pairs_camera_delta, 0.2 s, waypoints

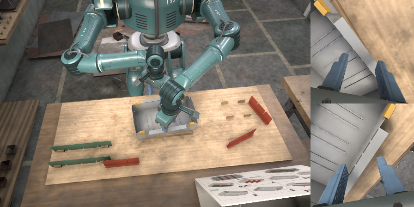R 6 -37 920, 2 62 79, -81 -45 38, 46. L 53 81 832, 1 54 84, -61 67 -42, 43. Base. Camera 833, -2 -61 -80

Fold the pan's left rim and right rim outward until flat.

R: position x=-15 y=-5 z=-9 rotation rx=+0.5 ry=+0.0 rz=+0.0 grip=+18 | L: position x=+17 y=-8 z=-8 rotation rx=-3.5 ry=+0.6 rz=-0.3 grip=+21 | base forward=+0 left=+0 turn_left=+0.0
